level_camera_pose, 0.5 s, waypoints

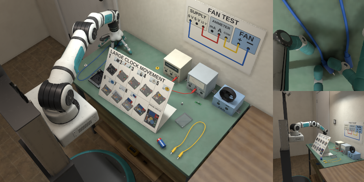R -212 1244 1377, 0 100 0, 34 0 94, 34, tips 0 -25 133, 113 -36 129, 15 20 133, -15 20 133, -113 -36 129. Base. Camera 2051, -5 78 62, 100 6 0
R447811594500600500534500594034t500500500i500500500m500500500r500500500l500500500 B500500500

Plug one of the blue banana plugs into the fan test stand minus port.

R447814594500600500534500594033i500500501m499500500r501499499
